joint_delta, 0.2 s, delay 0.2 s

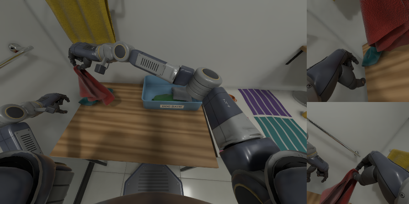R joints -11 89 -75 58 112 -24 -31, 503 329 361, 13 68 -72, 13 71 69, 0, tips 16 38 123, 16 56 125, 7 45 62, -10 43 56, -22 42 51. L joints 89 36 -45 105 50 -78 -19, 439 485 152, 26 3 -97, -96 -11 -26, 31, tips 15 -15 124, 15 -79 125, 6 -43 74, -10 -41 65, -22 -39 59. Torso joints 500. Base. Head 0 52. Camera 108 2 614, 61 0 -79, 0 -100 0

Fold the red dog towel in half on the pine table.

Rt500508497i501491497m500499501r500500500l500500500 L500500500500500500500501t500500500i500500500m500500500r500500500l501500499 B500500500
